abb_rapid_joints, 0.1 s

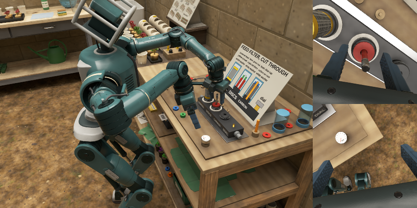R joints 140 66 -120 126 -82 81 56, 405 -267 238, 34 0 -94, 1 -100 0, 110. L joints 101 10 -106 73 -85 82 104, 547 41 114, 13 12 -98, 68 -73 0, 53. Torso joints 335. Base. Camera 306 -1074 834, -5 83 -55, 100 3 -4
T_ROB_R: MoveAbsJ [139.7,65.6,-119.9,126.1,-81.8,81.1,56.3], vmax, fine, tool0;
T_ROB_R: g_MoveTo 110.0;
T_ROB_L: MoveAbsJ [101.5,9.7,-106.4,72.7,-85.0,82.4,104.4], vmax, fine, tool0;
T_ROB_L: g_MoveTo 52.8;
Set_torso [335.3];
Set_base [0.0,0.0,0.0];

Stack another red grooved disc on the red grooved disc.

T_ROB_L: MoveAbsJ [106.2,11.0,-103.7,72.8,-81.9,87.3,102.7], vmax, fine, tool0;
Set_base [0.0,-0.1,0.0];
